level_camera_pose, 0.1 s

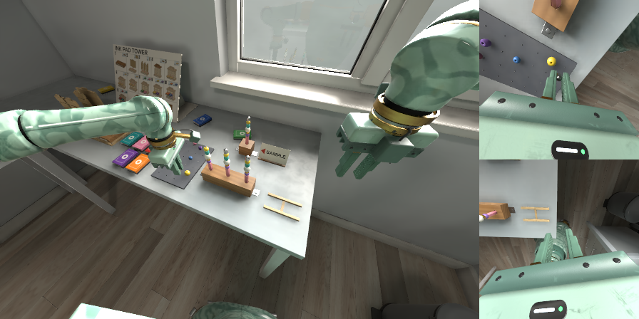R 230 263 204, -1 100 0, 99 0 -14, 26. L -202 412 327, 1 100 2, -14 2 -99, 12. Base. Camera 475, 0 74 67, 100 0 0
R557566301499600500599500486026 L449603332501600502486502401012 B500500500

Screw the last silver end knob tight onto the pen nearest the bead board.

R558566301 L456592332501600501486501401007
